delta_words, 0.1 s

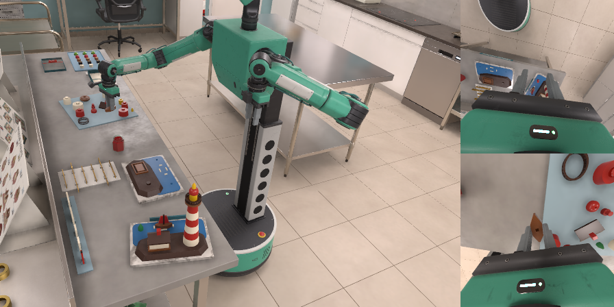R -531 976 1772, -1 100 -1, -77 0 64, 23. L 146 673 1224, 0 100 2, 50 2 -86, 40. Base. Camera 1085, 6 56 82, 100 -10 0

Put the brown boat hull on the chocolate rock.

R right 32 up 13 near 38 ccw 7 close 23 L right 0 B500500500
